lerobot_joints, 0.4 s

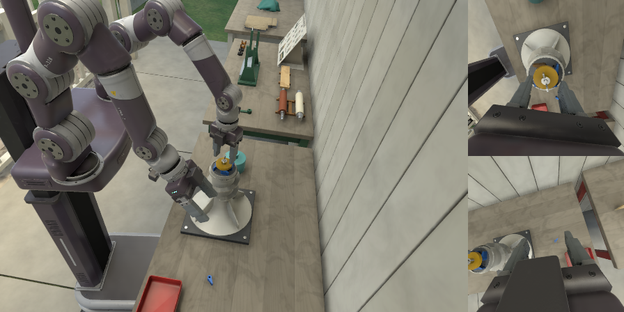R joints 13 0 30 133 0 -21 1, 408 -270 362, 59 -14 -79, -23 -97 -1, 73. L joints -28 40 6 93 0 41 -94, 456 -18 312, 0 0 -100, 85 -53 0, 52. Torso joints 827. Base. Camera 424 -764 988, 6 74 -67, 100 -1 8
{"right_j1.pos": 13.1, "right_j2.pos": -0.4, "right_j3.pos": 30.2, "right_j4.pos": 133.2, "right_j5.pos": -0.3, "right_j6.pos": -20.7, "right_j7.pos": 0.8, "right_grip.pos": 78, "left_j1.pos": -27.6, "left_j2.pos": 39.7, "left_j3.pos": 6.5, "left_j4.pos": 92.8, "left_j5.pos": -0.1, "left_j6.pos": 40.7, "left_j7.pos": -94.4, "left_grip.pos": 55, "t1.pos": 826.9, "forward.pos": 0.0, "left.pos": 0.0, "turn_left.pos": 0.0}

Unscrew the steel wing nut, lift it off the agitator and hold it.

{"right_j1.pos": 13.1, "right_j2.pos": -0.3, "right_j3.pos": 30.2, "right_j4.pos": 133.2, "right_j5.pos": -0.3, "right_j6.pos": -20.7, "right_j7.pos": 0.8, "right_grip.pos": 78, "left_j1.pos": -27.6, "left_j2.pos": 41.9, "left_j3.pos": 7.7, "left_j4.pos": 91.9, "left_j5.pos": -0.2, "left_j6.pos": 38.4, "left_j7.pos": -83.0, "left_grip.pos": 12, "t1.pos": 826.9, "forward.pos": 0.0, "left.pos": 0.0, "turn_left.pos": 0.0}
